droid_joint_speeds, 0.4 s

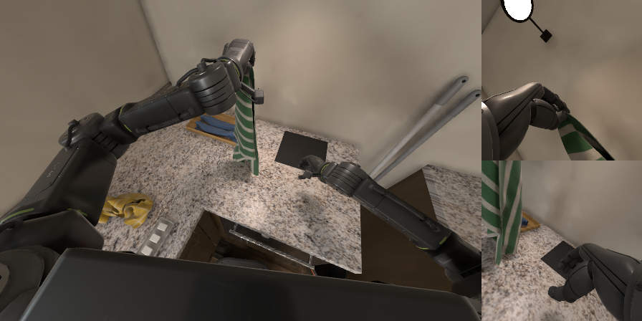R joints 20 57 -42 127 24 -62 71, 464 -186 1092, 11 28 -95, 99 -10 8, 33, tips 13 17 105, 18 62 105, 3 62 105, -10 63 102, -24 65 92. L joints 73 32 -64 121 6 -77 67, 580 30 1402, 74 -15 -66, -64 13 -75, 0, tips 14 -44 101, 19 -47 105, 3 -46 105, -10 -41 102, -23 -43 92. Torso joints 945. Base. Head 6 54. Camera 127 6 1605, 58 6 -81, 10 -100 0

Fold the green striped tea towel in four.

[-0.30, -0.31, 0.08, -0.28, -0.32, 0.49, 0.32, 0.60, 0.000, 0.002, 0.000, 0.000, 0.000, 0.000, 0.000, 0.000, 0.000, 0.000, 0.000, 0.000, 0.000, 0.000, 0.000, 0.00, 0.00, 0.00, 0.00, 0.00, 0.00, 0.00, 1.00, 0.000, 0.000, 0.000, 0.000, 0.000, 0.000, 0.000, 0.000, 0.000, 0.000, 0.000, 0.000, 0.000, 0.000, 0.000, 0.000, 0.000, 0.000, 0.000, 0.00, 0.00]
